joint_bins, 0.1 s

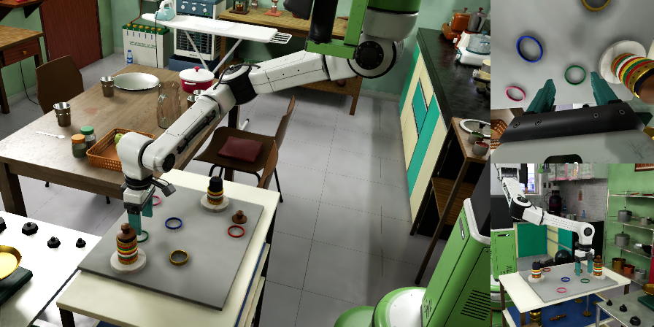R joints 11 66 -105 83 67 -75 71, 818 243 65, -1 -1 -100, -12 99 0, 68. Torso joints 518. Base. Camera 335 1036 817, 22 -83 -52, -95 -30 8

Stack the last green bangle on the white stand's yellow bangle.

127 128 128 126 128 128 127 185 128 128 128 128
